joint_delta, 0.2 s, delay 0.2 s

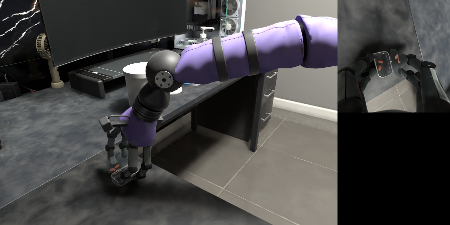R joints -73 50 5 53 -10 49 49, 271 729 41, 18 45 -88, 83 41 38, 49, tips 18 -48 147, 18 16 145, -18 17 145, -18 -49 147. Torso joints 292. Camera -224 648 399, 90 -6 -44, -9 -100 -4

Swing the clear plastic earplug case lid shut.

R503500499498500502500483t500500500i500483495m500483495
